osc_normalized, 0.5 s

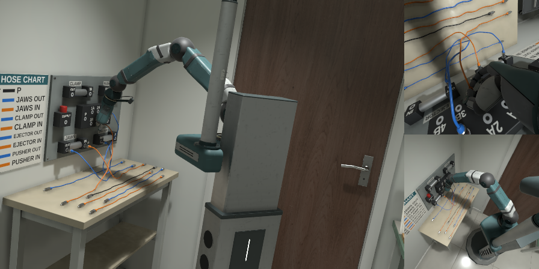R 650 331 240, 79 -12 -60, -46 53 -71, 0, tips 19 36 106, 21 56 108, 7 44 63. Base. Camera -1212 879 602, 85 -50 -18, -48 -86 15

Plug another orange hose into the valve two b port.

[0.047, 0.036, -0.001, 0.000, 0.000, 0.000, 1.00, 0.008, 0.048, -0.030, 0.011, -0.047, -0.032, 0.000, 0.006, 0.001, 0.000, 0.000, 0.000]
